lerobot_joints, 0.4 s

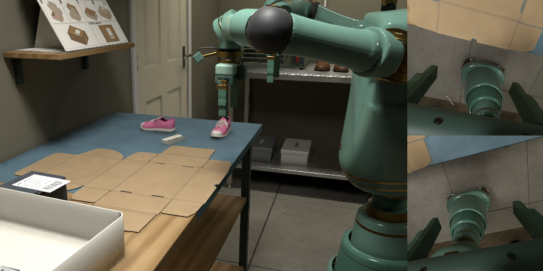R joints 118 42 -95 121 -107 109 -136, 383 -150 271, 0 0 -100, 0 -100 0, 110. L joints 112 42 -100 109 135 -106 99, 450 178 230, 0 0 -100, 0 -100 0, 110. Torso joints 340. Base. Camera 163 1297 487, 29 -91 -28, -95 -30 1
{"right_j1.pos": 117.5, "right_j2.pos": 41.5, "right_j3.pos": -94.7, "right_j4.pos": 121.1, "right_j5.pos": -107.5, "right_j6.pos": 109.3, "right_j7.pos": -136.3, "right_grip.pos": 100, "left_j1.pos": 112.4, "left_j2.pos": 42.1, "left_j3.pos": -99.6, "left_j4.pos": 109.1, "left_j5.pos": 134.7, "left_j6.pos": -105.6, "left_j7.pos": 99.2, "left_grip.pos": 100, "t1.pos": 339.8, "forward.pos": 0.0, "left.pos": 0.0, "turn_left.pos": 0.0}

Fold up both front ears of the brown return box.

{"right_j1.pos": 117.5, "right_j2.pos": 41.6, "right_j3.pos": -94.8, "right_j4.pos": 121.0, "right_j5.pos": -107.5, "right_j6.pos": 109.3, "right_j7.pos": -136.5, "right_grip.pos": 100, "left_j1.pos": 112.4, "left_j2.pos": 42.0, "left_j3.pos": -99.6, "left_j4.pos": 109.0, "left_j5.pos": 134.7, "left_j6.pos": -105.6, "left_j7.pos": 99.2, "left_grip.pos": 100, "t1.pos": 339.8, "forward.pos": 40.6, "left.pos": 40.1, "turn_left.pos": 0.2}
